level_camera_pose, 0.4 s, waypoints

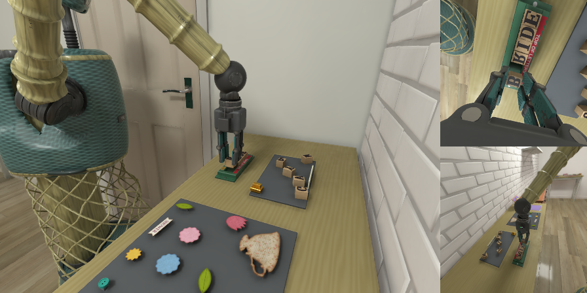R 27 290 639, 0 100 1, 90 0 -44, 28. Base. Camera 355, -1 38 93, 100 1 0
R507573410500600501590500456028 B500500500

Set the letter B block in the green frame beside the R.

R507577410500600501590500456000
